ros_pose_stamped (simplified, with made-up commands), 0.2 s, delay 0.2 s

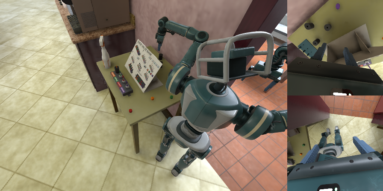R 279 -139 360, -1 0 -100, 0 -100 0, 110. L 337 566 270, 5 6 -100, -90 -43 -8, 56. Base. Camera -536 -18 907, 47 41 -78, 66 -75 1
right_pose: {position: {x: 0.2789, y: -0.1392, z: 0.3603}, orientation: {x: -1.000, y: 0.000, z: 0.005, w: 0.002}}
right_gripper: {position: 0.1100}
left_pose: {position: {x: 0.3371, y: 0.5661, z: 0.2702}, orientation: {x: -0.847, y: 0.531, z: -0.006, w: 0.041}}
left_gripper: {position: 0.0558}
base: {forward: 0.0000, left: 0.0000, turn_left: 0.000}

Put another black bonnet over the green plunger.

right_pose: {position: {x: 0.2791, y: -0.1391, z: 0.3597}, orientation: {x: -1.000, y: 0.000, z: 0.006, w: 0.002}}
left_pose: {position: {x: 0.3738, y: 0.6414, z: 0.2162}, orientation: {x: -0.989, y: 0.127, z: -0.039, w: 0.066}}
base: {forward: -0.0001, left: 0.0000, turn_left: 0.000}
